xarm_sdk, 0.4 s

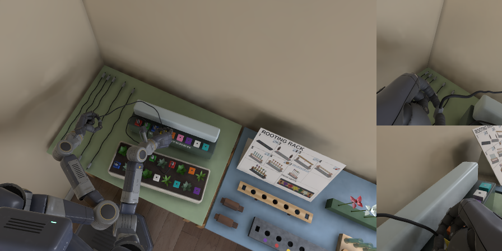R 642 -64 150, 67 31 -67, 44 -90 2, 0, tips 18 40 105, 20 51 107, 7 45 63, -10 43 56, -22 42 51. L 521 195 240, 60 -51 -62, -65 -76 0, 2, tips 17 -34 107, 18 -58 109, 6 -45 63, -10 -43 56, -22 -42 51. Base. Camera 200 -272 1477, 36 7 -93, 40 -91 8
right.set_servo_cartesian([641.6, -64.1, 149.9, 178.3, -47.7, 27.3])
right.set_gripper_position(0)
right.move_thumb(18.2, 39.8, 105.4)
right.move_index(19.6, 50.5, 106.8)
right.move_middle(6.8, 44.9, 63.0)
right.move_ring(-9.7, 42.6, 55.7)
right.move_little(-22.0, 42.0, 51.1)
left.set_servo_cartesian([521.5, 195.0, 240.4, 179.8, -52.0, -40.2])
left.set_gripper_position(19)
left.move_thumb(16.6, -34.3, 107.0)
left.move_index(18.2, -57.8, 108.5)
left.move_middle(6.2, -45.0, 62.7)
left.move_ring(-9.9, -43.1, 56.1)
left.move_little(-21.9, -41.6, 51.0)
base.move(0.0, 0.0, 0.0)

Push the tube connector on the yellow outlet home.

right.set_servo_cartesian([633.0, -68.9, 153.5, 178.3, -47.3, 27.1])
right.set_gripper_position(113)
right.move_thumb(17.5, 26.1, 107.7)
right.move_index(17.2, 68.1, 107.5)
right.move_middle(5.8, 43.7, 73.2)
right.move_ring(-9.6, 40.4, 64.8)
right.move_little(-20.9, 39.8, 58.2)
left.set_servo_cartesian([515.7, 182.6, 240.1, 179.9, -51.5, -46.1])
left.set_gripper_position(0)
left.move_thumb(18.4, -45.8, 101.5)
left.move_index(20.3, -46.8, 101.5)
left.move_middle(6.2, -44.3, 62.7)
left.move_ring(-10.0, -43.3, 56.0)
left.move_little(-21.2, -40.8, 50.9)
